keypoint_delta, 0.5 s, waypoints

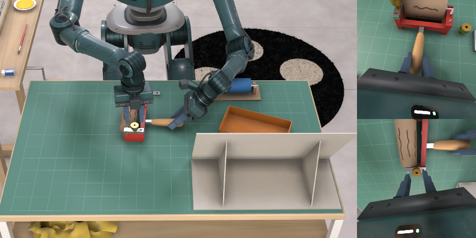R -115 1251 1313, -1 100 0, 98 1 19, 32. L 3 1325 1374, -69 72 -12, 2 18 98, 25. Base. Camera 1344, 1 69 72, 100 -2 0

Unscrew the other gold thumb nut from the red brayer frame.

R501523500500500499500500500 L499500501501497475502506523 B500500500
